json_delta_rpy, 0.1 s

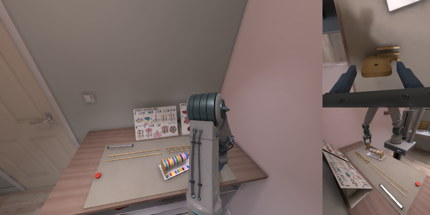R 359 -273 89, 0 0 -100, 100 -2 0, 78. Base. Camera 12 134 740, 85 -16 -50, -18 -98 0

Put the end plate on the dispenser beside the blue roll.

{"arm": {"position": {"x": 0.1, "y": 0.0, "z": -4.7}}}
